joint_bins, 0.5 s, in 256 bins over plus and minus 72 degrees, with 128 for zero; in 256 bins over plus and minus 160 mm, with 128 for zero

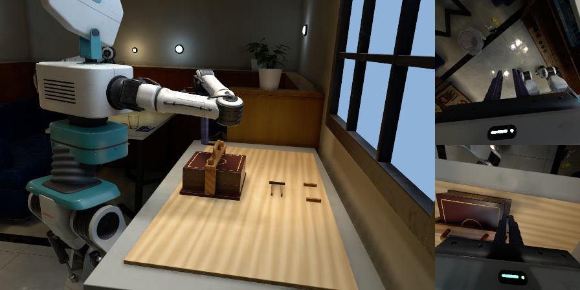R joints 70 70 -57 126 -89 106 121, 357 -311 147, 1 -3 -100, 92 39 0, 7. L joints 93 61 -72 111 -81 108 49, 407 294 214, 1 0 -100, -5 -100 0, 28. Torso joints 353. Base. Camera -768 -1063 519, 82 50 -27, 53 -85 4

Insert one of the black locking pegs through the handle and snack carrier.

128 129 128 127 128 128 127 0 128 128 128 128 128 128 128 56 128 128 128 128
